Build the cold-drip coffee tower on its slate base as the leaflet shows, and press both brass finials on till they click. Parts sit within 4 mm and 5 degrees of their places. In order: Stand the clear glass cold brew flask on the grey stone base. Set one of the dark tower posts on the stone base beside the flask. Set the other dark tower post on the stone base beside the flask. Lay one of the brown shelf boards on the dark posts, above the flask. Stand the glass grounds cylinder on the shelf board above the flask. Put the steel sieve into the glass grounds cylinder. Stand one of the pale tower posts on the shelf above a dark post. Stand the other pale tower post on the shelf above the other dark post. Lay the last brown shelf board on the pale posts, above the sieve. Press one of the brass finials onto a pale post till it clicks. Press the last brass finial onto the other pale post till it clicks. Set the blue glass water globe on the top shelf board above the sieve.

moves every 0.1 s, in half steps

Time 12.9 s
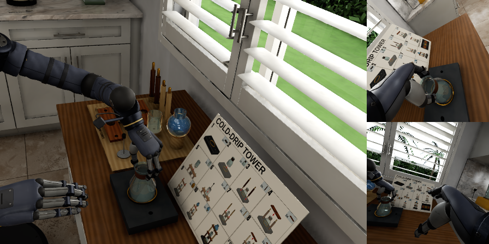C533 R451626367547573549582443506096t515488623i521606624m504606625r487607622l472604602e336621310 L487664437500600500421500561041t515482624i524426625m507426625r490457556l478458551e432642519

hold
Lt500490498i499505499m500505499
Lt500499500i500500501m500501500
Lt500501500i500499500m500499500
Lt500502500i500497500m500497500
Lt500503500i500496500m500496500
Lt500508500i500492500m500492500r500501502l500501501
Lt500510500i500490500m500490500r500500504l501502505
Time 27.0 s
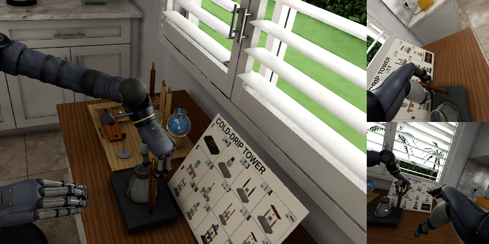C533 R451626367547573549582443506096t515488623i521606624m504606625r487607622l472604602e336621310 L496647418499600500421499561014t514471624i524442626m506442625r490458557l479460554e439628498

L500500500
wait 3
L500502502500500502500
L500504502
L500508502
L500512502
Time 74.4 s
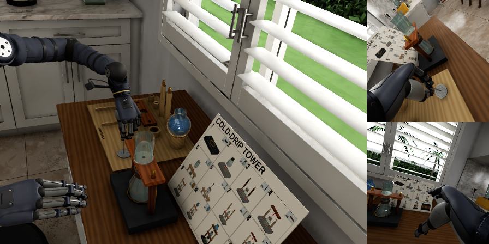C533 R451626367547573549582443506096t515488623i521606624m504606625r487607622l472604602e336621310 L464672490500600500447500585008t515467625i524445626m506443626r490459566l479461560e398630568

Lt501487497i499506498m500502498r500500497l501500497
Lt501490498
Lr500500497l501500497
Lm499504498r500500497
Ll500500498
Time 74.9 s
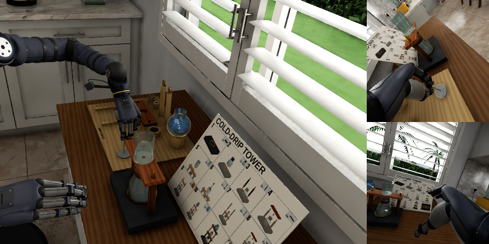C533 R451626367547573549582443506096t515488623i521606624m504606625r487607622l472604602e336621310 L464672490500600500447500585005t514464625i525446626m506442625r490460562l479461556e398630568

L500492500r500500497l500500498
L500484500
L500472500t502492498r499499498l500499498
L500462500
L500458500
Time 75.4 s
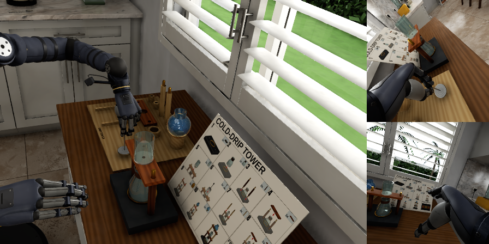C533 R451626367547573549582443506096t515488623i521606624m504606625r487607622l472604602e336621310 L465666490500600500447500585005t514464625i525446626m506442625r490459558l479460553e399628568

L500466500r500499499l500499499
L500480500
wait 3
Ll501500502
hold
hold
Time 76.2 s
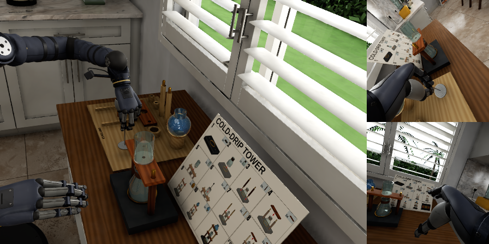C533 R451626367547573549582443506096t515488623i521606624m504606625r487607622l472604602e336621310 L465662490500600500447500585005t514464625i525446626m506442625r490458558l479459554e400627568

Ll501501501
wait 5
L500480500
L500458498
L501434494
L503418490
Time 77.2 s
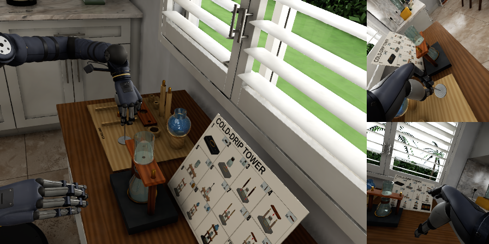C533 R451626367547573549582443506096t515488623i521606624m504606625r487607622l472604602e336621310 L465654490500600500447500585005t514464625i525446626m506442625r490458558l479459554e402627567

L508406481
L513402470500496502500
L520404458502494502500
L522410447502494502500
L525418435500492502500
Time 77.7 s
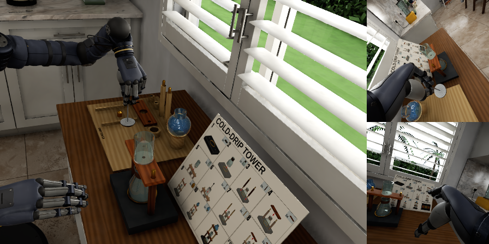C533 R451626367547573549582443506096t515488623i521606624m504606625r487607622l472604602e336621310 L469629481499600501444499583005t514464625i525446626m506442625r490458558l479459554e419626553

L528426429500490500500
L532434422500490500500
L535438418500490500500
L535442416500490500500
L535446414500492500500
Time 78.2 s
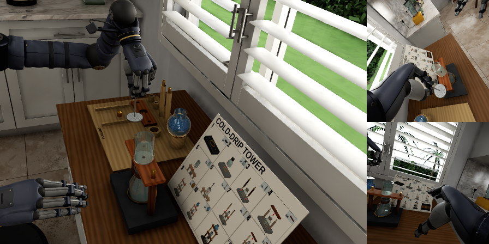C533 R451626367547573549582443506096t515488623i521606624m504606625r487607622l472604602e336621310 L477611460498600501437498577005t514464625i525446626m506442625r490458558l479459554e436617529

L535452412498492500500
L535460414498494500500
L532486426500496498500
L526510441
L516524466
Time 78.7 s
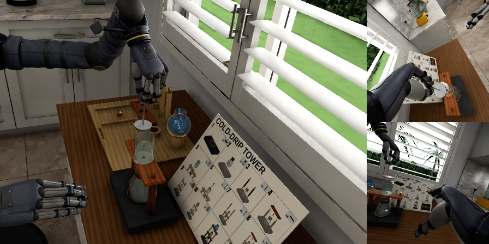C533 R451626367547573549582443506096t515488623i521606624m504606625r487607622l472604602e336621310 L486605439497600501433498574005t514464625i525446626m506442625r490458558l479459554e441608509

L507524487
L500516500
L498508502
L500502500
hold
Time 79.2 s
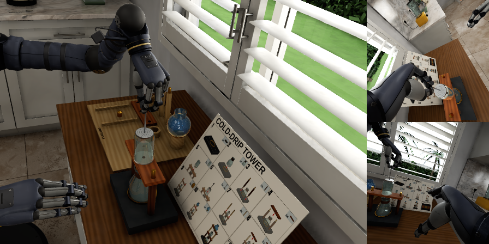C533 R451626367547573549582443506096t515488623i521606624m504606625r487607622l472604602e336621310 L487608437498600500433498574005t514464625i525446626m506442625r490458558l479459554e441610508

hold
hold
hold
hold
L498504502
L498508504498500502500
